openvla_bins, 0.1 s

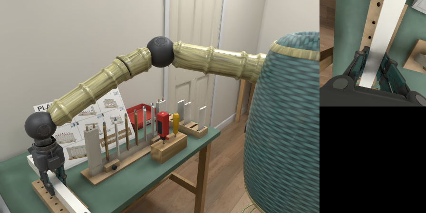R -362 271 758, 0 92 39, 68 -29 68, 28. Base. Camera 623, 0 -92 -39

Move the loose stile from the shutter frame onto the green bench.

128 131 130 128 128 128 0 128 128 128
